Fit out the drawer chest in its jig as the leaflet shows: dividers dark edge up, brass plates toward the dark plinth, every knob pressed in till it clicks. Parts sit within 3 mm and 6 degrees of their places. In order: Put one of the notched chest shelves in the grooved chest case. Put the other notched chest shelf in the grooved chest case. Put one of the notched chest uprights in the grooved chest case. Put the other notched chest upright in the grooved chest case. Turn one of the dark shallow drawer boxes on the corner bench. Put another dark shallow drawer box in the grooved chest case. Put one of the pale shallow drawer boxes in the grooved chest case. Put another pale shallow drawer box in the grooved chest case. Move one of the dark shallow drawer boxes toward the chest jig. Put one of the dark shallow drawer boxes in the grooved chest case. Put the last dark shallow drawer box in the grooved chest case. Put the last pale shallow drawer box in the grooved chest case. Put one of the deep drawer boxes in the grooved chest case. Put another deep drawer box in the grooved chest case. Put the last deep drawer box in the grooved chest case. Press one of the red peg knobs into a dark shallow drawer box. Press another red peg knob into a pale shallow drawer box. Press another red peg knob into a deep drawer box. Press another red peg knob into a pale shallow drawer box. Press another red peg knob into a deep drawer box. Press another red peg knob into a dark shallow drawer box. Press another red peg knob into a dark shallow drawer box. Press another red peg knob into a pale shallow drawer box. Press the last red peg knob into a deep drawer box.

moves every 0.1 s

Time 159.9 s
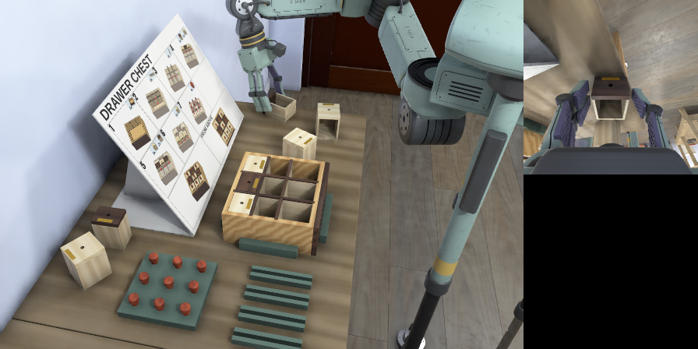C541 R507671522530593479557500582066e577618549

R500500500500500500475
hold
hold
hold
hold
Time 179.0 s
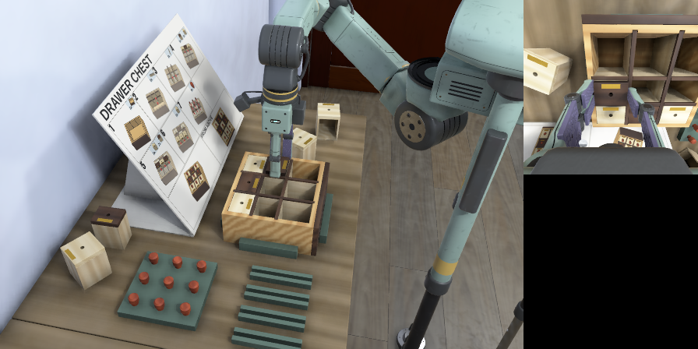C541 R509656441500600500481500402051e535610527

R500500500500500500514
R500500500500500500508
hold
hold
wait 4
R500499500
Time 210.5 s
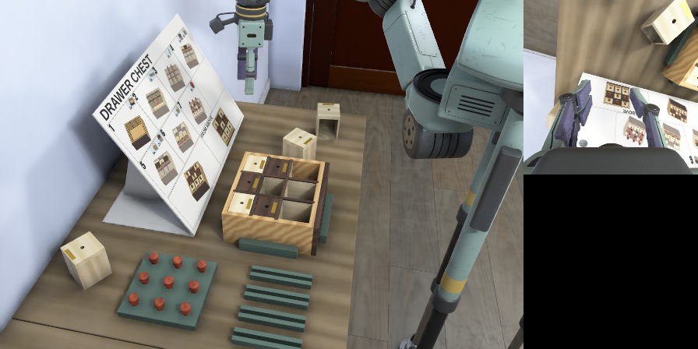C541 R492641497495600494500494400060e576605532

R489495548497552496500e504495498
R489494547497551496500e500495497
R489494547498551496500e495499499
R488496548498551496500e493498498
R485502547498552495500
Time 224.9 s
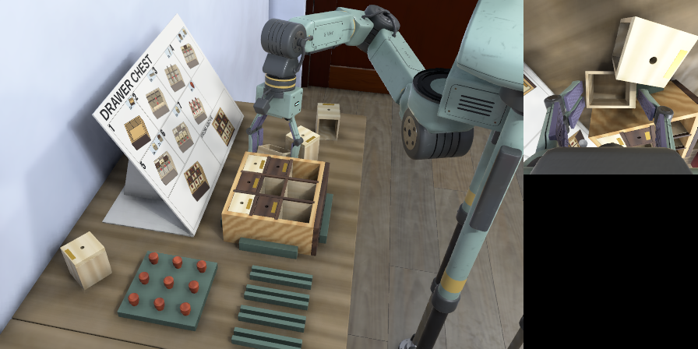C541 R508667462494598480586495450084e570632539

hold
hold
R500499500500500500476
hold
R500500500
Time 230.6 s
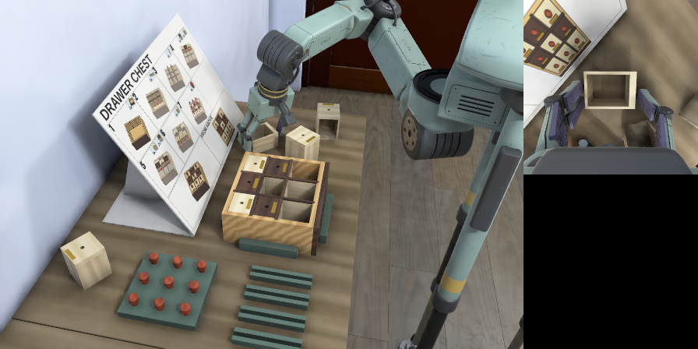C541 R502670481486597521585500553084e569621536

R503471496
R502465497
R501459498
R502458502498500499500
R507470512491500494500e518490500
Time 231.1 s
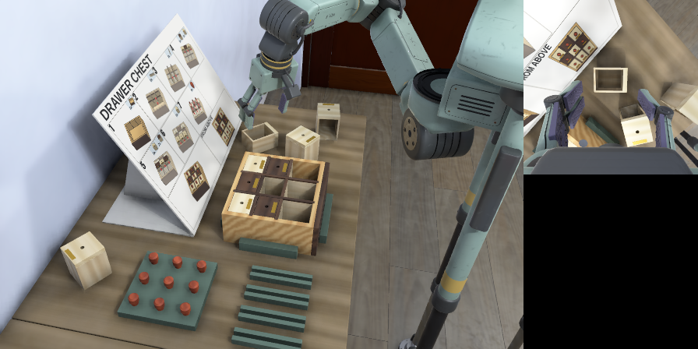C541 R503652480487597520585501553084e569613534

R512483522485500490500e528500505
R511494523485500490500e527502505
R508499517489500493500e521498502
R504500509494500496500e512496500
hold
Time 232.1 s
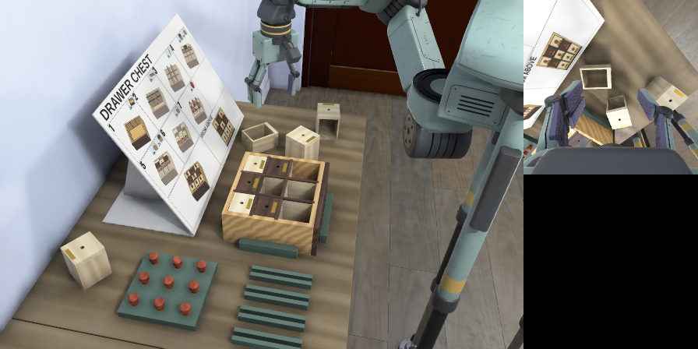C541 R507647489497600498589503546081e582612535

R504500502491533510500
R504500503486542512500
R504500503482545511500
R505500503479546510500e552513497
R505500503476546508500e553515495
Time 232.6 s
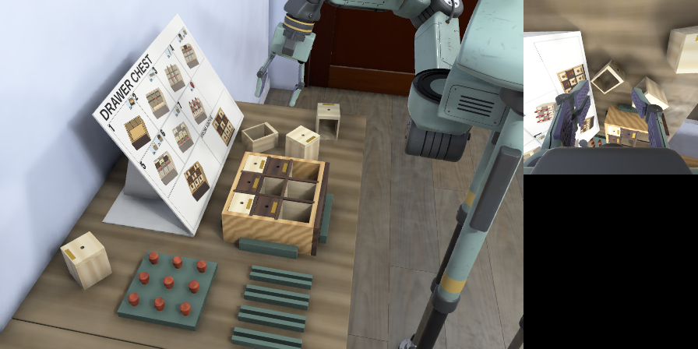C541 R510647490471594482593523470066e604617536

R505501503473544507500e551520493
R504504503471542505500e548523492
R504508503472536504500e543523489
R503514502480524502500e531521492
R502520501489512501500
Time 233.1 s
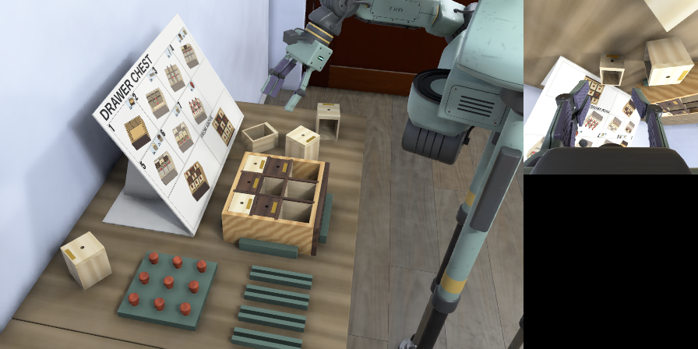C541 R511652491449580468555502416066e626627532

R501524500496504500500
R500526500499501500500
R500522501
R500517501
R501510500
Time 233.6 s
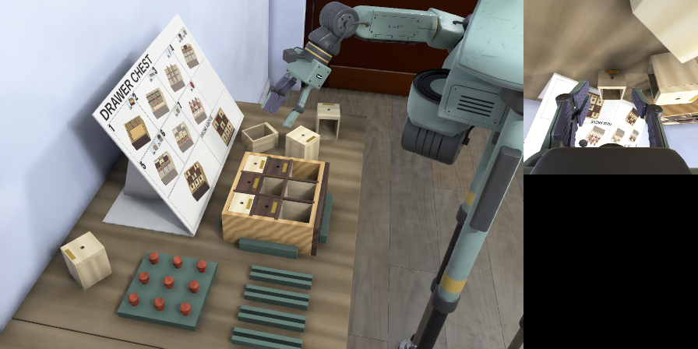C541 R511663492448579467553500416066e629634532

hold
R500500500
hold
R499500500
R496505497
R493511494500501500500
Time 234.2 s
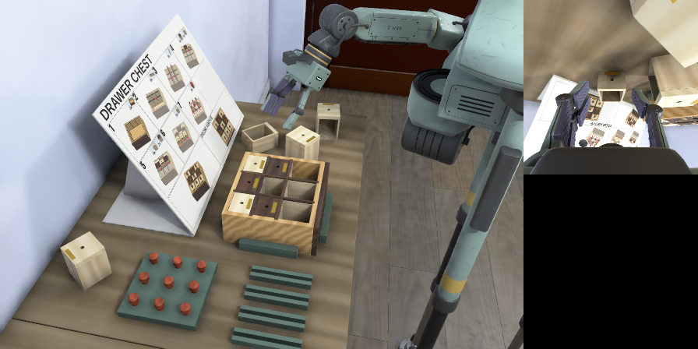C541 R511664491448579467553500416066e629634532

R491515492
R490515494
R491512495
R494509496
R497505497500500500500
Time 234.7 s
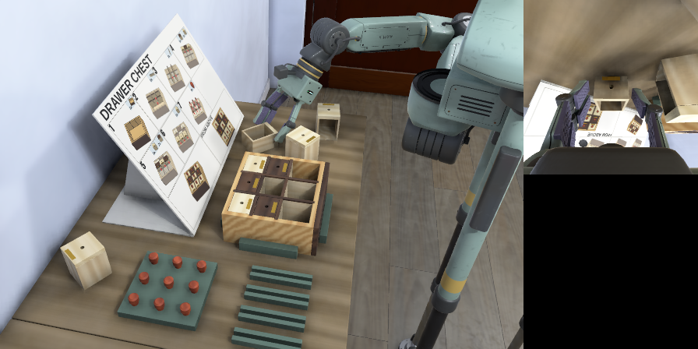C541 R506670488448579468553500415066e624634534

R499502499
hold
R500500500500500500475
hold
hold
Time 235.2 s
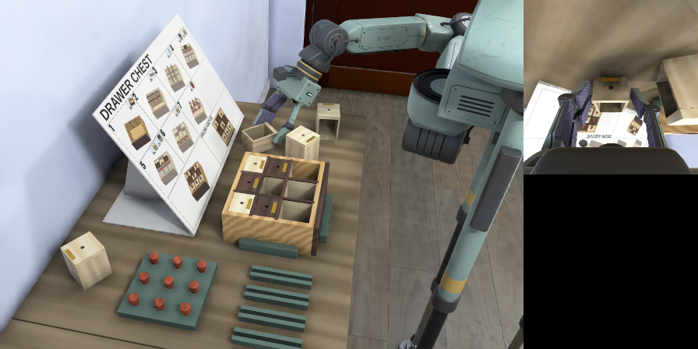C541 R506671488448579468553500415059e624634534

hold
hold
hold
hold
hold
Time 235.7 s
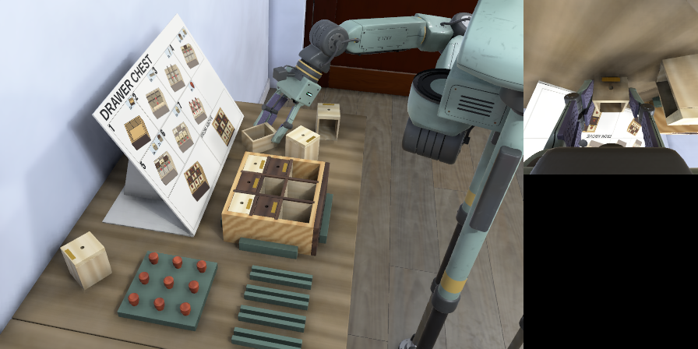C541 R506671488448579468553500415051e624634534

R500499500
R500492500
R500484500
R500481500
R500484500
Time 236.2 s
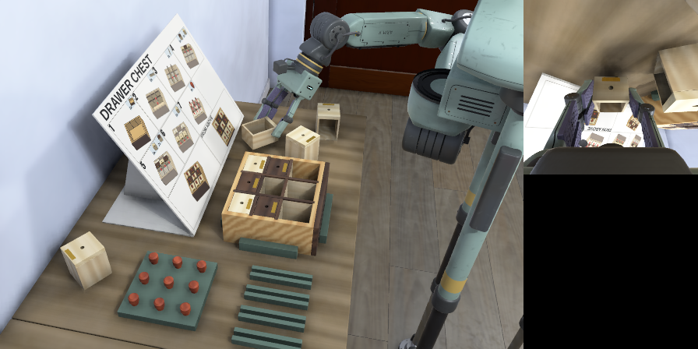C541 R506666488448579468553500415051e623632534

R500491500
hold
hold
hold
hold
R499491500497503497500
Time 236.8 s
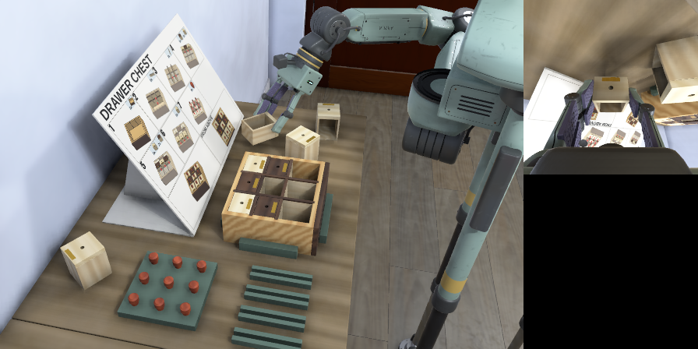C541 R506663488448579468553500415051e623631534

R499483500492507493500
R497484500482516482500
R495490500473526470500
R493495500469533462500
R493497500471534459500
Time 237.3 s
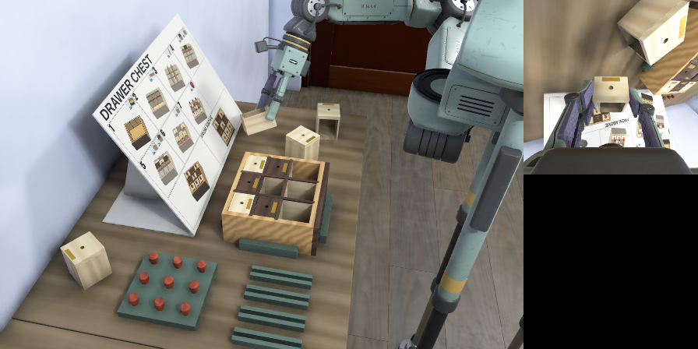C541 R504657488467582454512455412051e612619535

R493498500475533458500e461482503
R493499501478533456500e459498507
R493501501481532453500e458505507
R494502500483531451500e457503504
R494503499487528451500e459505503
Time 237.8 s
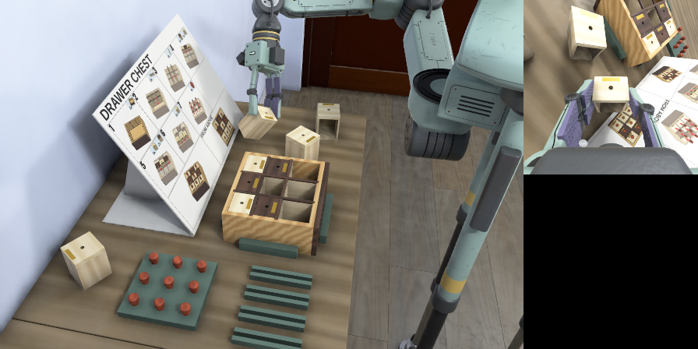C541 R501657488500574432426454451051e591615537

R494505500490525453500e462507502
R495508500494517465500e472505500
R497509500497510478500
R499505500499505490500
hold
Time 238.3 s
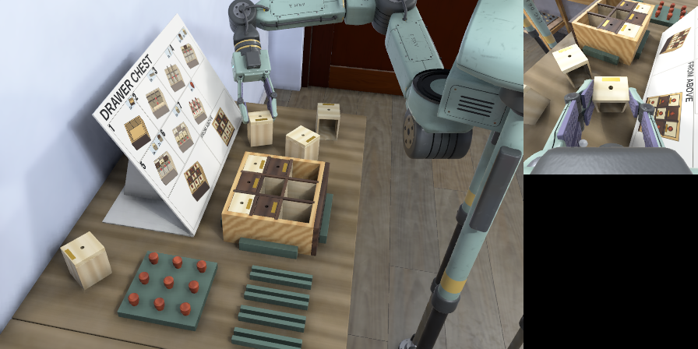C541 R499660488517561423402500478051e579617537

R500500500
hold
hold
R500503500
R500506500
R500508499
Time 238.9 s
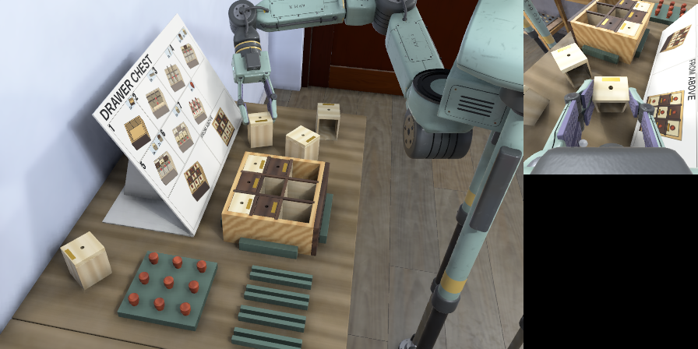C541 R499661488517561423402500479051e579618537

R500507499
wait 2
R500501500
hold
R500501500500500500515
hold
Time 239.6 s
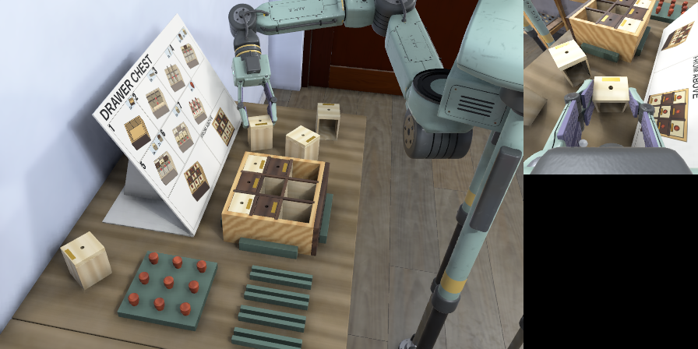C541 R499663488517561423402500479051e579619537

hold
hold
hold
hold
R500499501
R499494508
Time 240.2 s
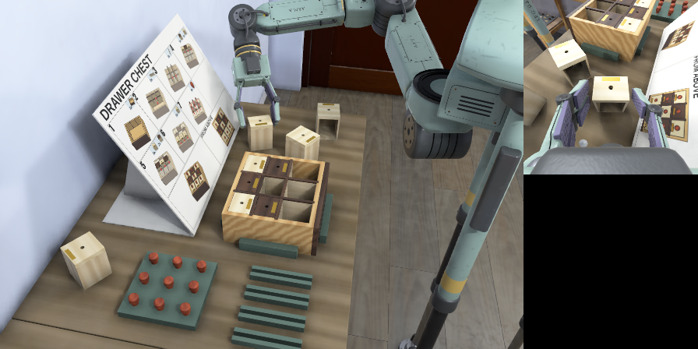C541 R499663488517561423402500479066e579619537

R497487514
R496478516
R497472513501500500500
R499469506505500501500e500485495
R501471499510500502500e503487496
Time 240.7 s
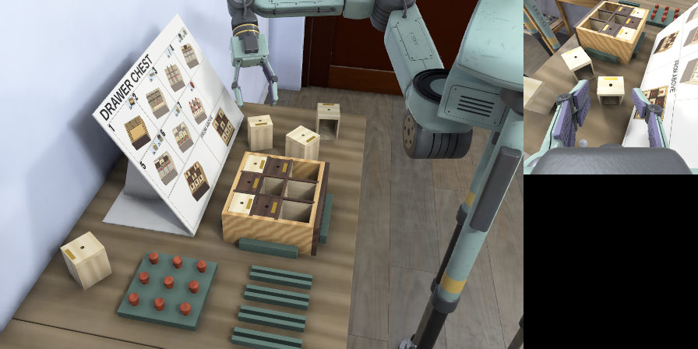C541 R498652494516563424402500479066e578614536

R502481493517500503500e505490497
R502492491521500504500e505492497
R501498490523500505500e503495498
R501500490524500505500e501495498
R502501490524500505500e498495498
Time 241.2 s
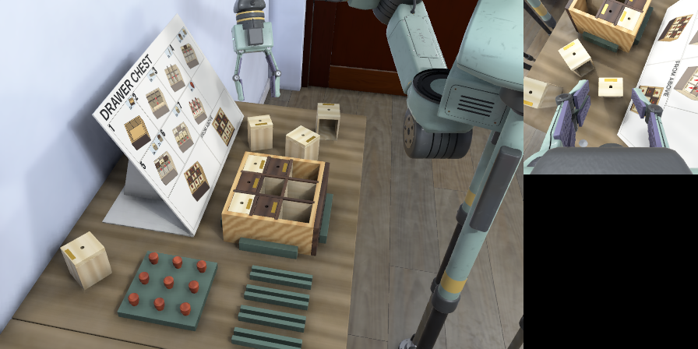C541 R498647490510587452402500479066e580610534

R502501490524500505500e497490495
R502500490524500505500e494489494
R502500490523500505500e490492495
R501500492520500504500e488496497
R501500494516500503500e491492495
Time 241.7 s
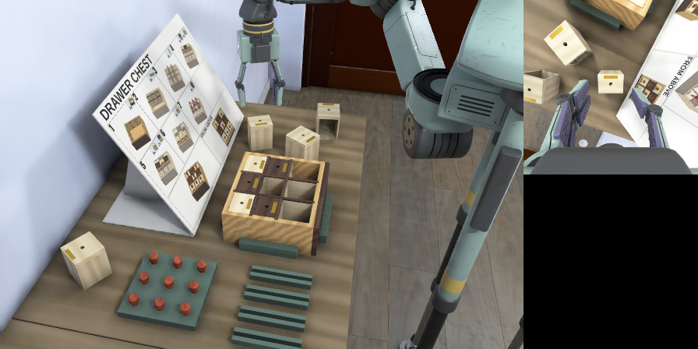C541 R499647485502600492402500479066e576606532

R501500496509500502500
hold
hold
hold
R500507500500500500503
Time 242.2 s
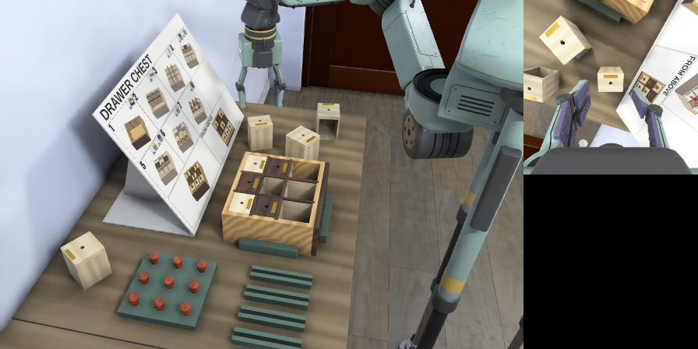C541 R500647484500600500402500479066e575604531

R500514500
R500516500500500500497
R500512500
R500507500
hold
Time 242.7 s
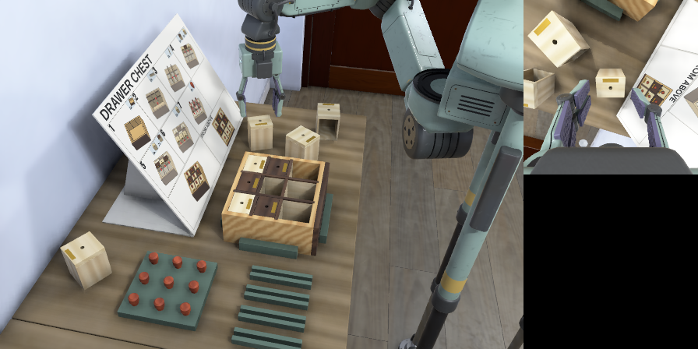C541 R500653484500600500402500479065e575606532

hold
hold
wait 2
R500507500
R500514500
R500516501
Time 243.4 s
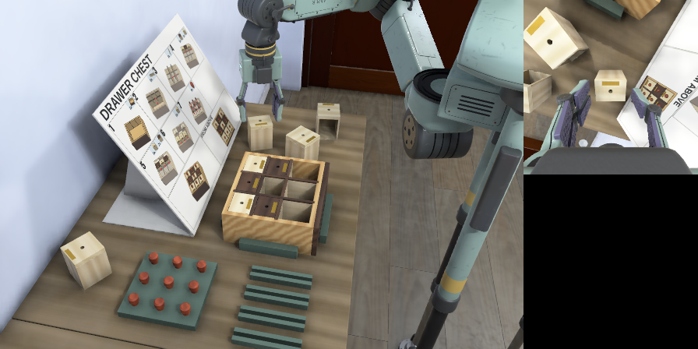C541 R500657484500600500402500479065e575607532

R500512501
R500506500
R500502500
hold
R500500500500500500477
hold
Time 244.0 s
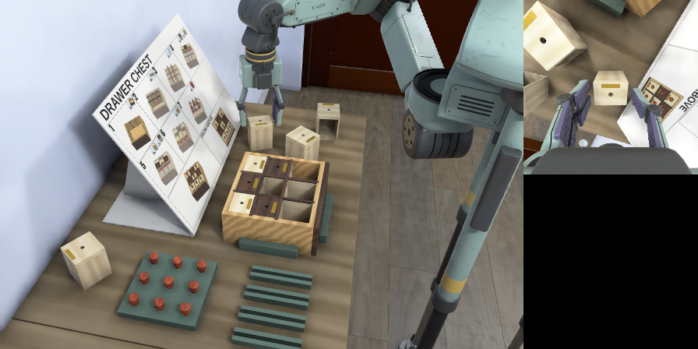C541 R500659484500600500402500479063e575608533

hold
hold
hold
hold
hold
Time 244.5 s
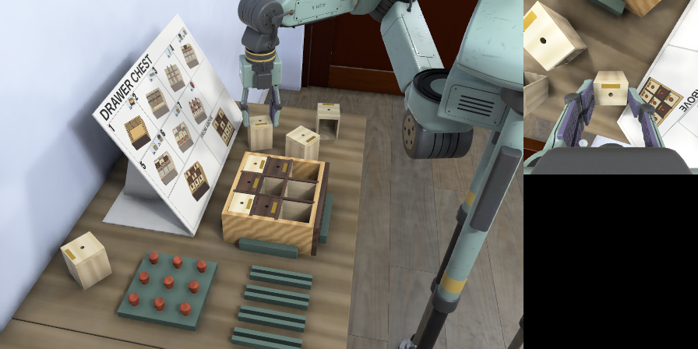C541 R500659484500600500402500479051e575608533

hold
R500498500
R500489500
R500478500
R500476500
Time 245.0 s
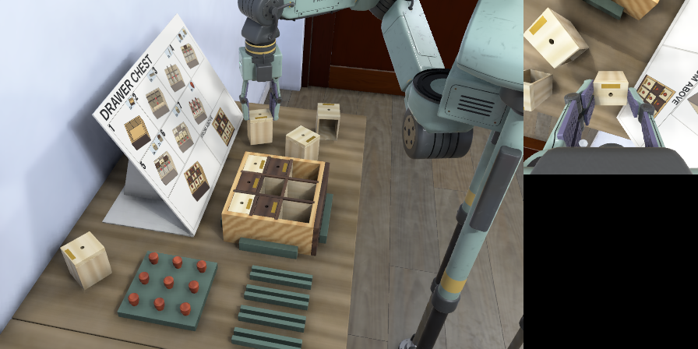C541 R500653484499600500402499479051e575607532

R500479500
R500488500
hold
hold
hold
hold
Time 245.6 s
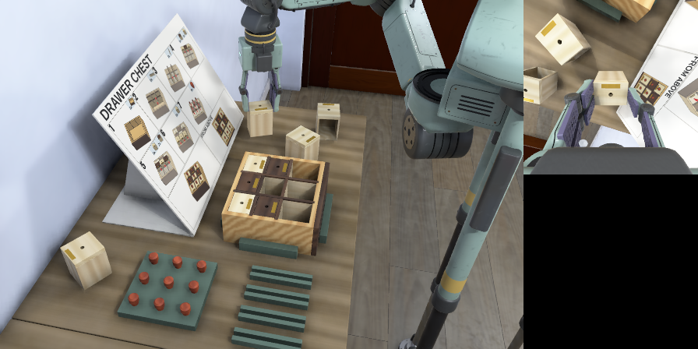C541 R500649484500600500402500479051e576604531

R501495490500494500500
R502489479500487500500e487499497
R504481464500479500500e478496493
R505476452500472499500e471493489
R506477443500467499500e463491485
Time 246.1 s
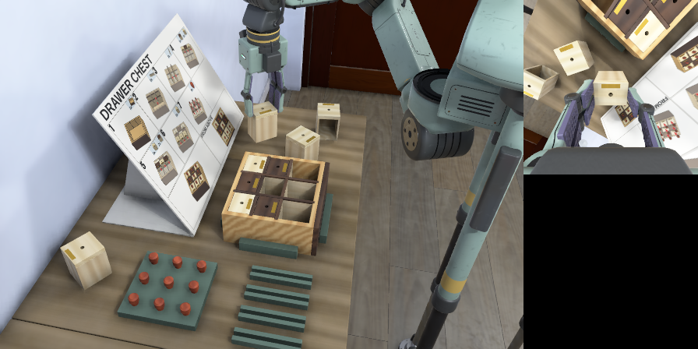C541 R502641468500600501415500447051e568602528

R507482438500465500500e458493482
R507490435499463500500
R508496434499462500500
R507500438499464500500
R506502446499469500500
